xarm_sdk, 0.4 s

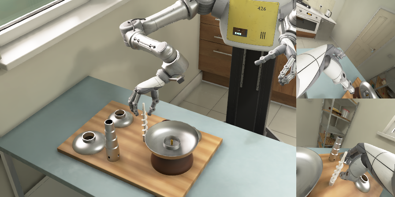R 720 -277 155, 36 -5 -93, 57 -78 26, 37, tips 14 24 134, 25 77 136, 6 78 135, -11 78 131. L 555 154 347, 72 -57 -39, -59 -80 8, 104, tips 9 10 133, 25 -112 135, 7 -113 135, -11 -113 131. Base. Camera 1808 279 1086, -73 -36 -58, -41 91 -4
right.set_servo_cartesian([720.1, -276.6, 155.0, 164.3, -14.5, 40.1])
right.set_gripper_position(304)
right.move_thumb(14.2, 24.0, 134.0)
right.move_index(24.7, 76.9, 135.6)
right.move_middle(6.4, 77.8, 135.3)
right.move_ring(-11.2, 77.8, 131.3)
left.set_servo_cartesian([554.8, 153.5, 347.3, 168.3, -66.5, -25.6])
left.set_gripper_position(850)
left.move_thumb(8.8, 9.9, 133.1)
left.move_index(24.9, -112.5, 134.8)
left.move_middle(6.5, -112.6, 135.3)
left.move_ring(-11.3, -113.2, 131.3)
base.move(0.0, 0.0, 0.0)

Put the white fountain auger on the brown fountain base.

right.set_servo_cartesian([733.4, -266.5, 142.5, 164.4, -14.6, 40.2])
right.set_gripper_position(269)
right.move_thumb(14.3, 25.7, 134.0)
right.move_index(24.7, 75.2, 135.5)
right.move_middle(6.4, 75.6, 134.8)
right.move_ring(-11.2, 76.0, 131.3)
left.set_servo_cartesian([554.9, 153.7, 347.4, 168.5, -66.5, -25.8])
